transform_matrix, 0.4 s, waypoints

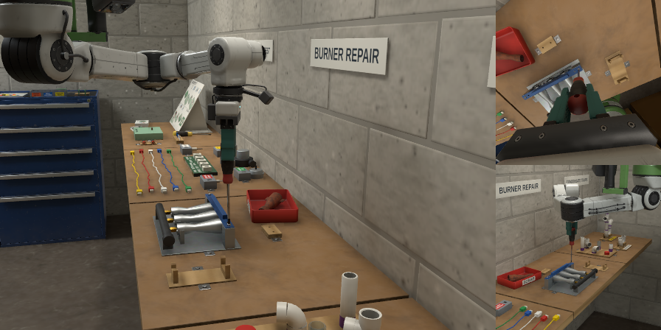R 722 -14 235, 0 0 -100, -30 -95 0, 31. Base. Camera 476 -1125 481, 25 94 -23, 97 -25 1
matrix: 0.953 -0.303 -0.001 0.722 -0.303 -0.953 -0.002 -0.014 0.000 0.002 -1.000 0.235; gripper: 0.031
base: 0.000 0.000 0.000

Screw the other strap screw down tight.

matrix: 0.974 0.227 0.001 0.721 0.227 -0.974 0.001 -0.015 0.002 0.000 -1.000 0.237; gripper: 0.000
